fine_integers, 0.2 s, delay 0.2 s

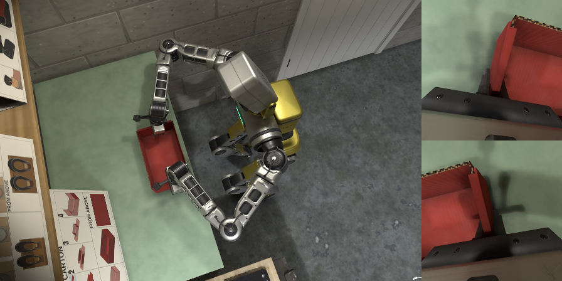R 460 -135 20, 23 0 -97, 0 -100 0, 9. L 456 135 20, 24 0 -97, 0 -100 1, 10. Base. Camera 380 501 1464, -10 -33 -94, -95 31 -1
46030,-13516,2020,-31163,-20,-3666,943,45556,13508,2025,31138,82,3802,973,0,0,0

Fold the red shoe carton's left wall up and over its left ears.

45856,-13508,1713,-31105,-157,-4051,3941,45703,13594,1698,31110,74,4118,3942,-4,-9,-2
